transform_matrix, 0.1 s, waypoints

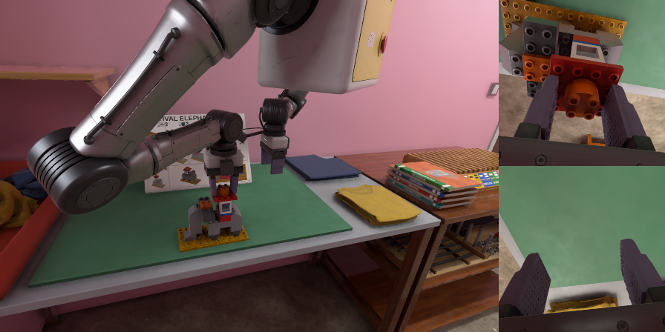R 157 -81 181, 0 0 -100, 79 -61 0, 71. L 198 112 165, 0 0 -100, -61 -79 0, 45. Base. Camera -194 586 486, 51 -77 -38, -83 -56 4
right matrix: 0.610 0.792 -0.002 0.157 0.792 -0.610 -0.002 -0.081 -0.002 0.000 -1.000 0.181; gripper: 0.071
left matrix: 0.790 -0.614 0.000 0.198 -0.614 -0.790 0.001 0.112 -0.001 0.000 -1.000 0.165; gripper: 0.045
base: 0.000 0.000 0.000

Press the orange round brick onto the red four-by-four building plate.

right matrix: 0.607 0.795 -0.001 0.158 0.795 -0.607 -0.002 -0.081 -0.002 0.000 -1.000 0.182
left matrix: 0.796 -0.605 0.001 0.197 -0.605 -0.796 0.000 0.113 0.000 -0.001 -1.000 0.172
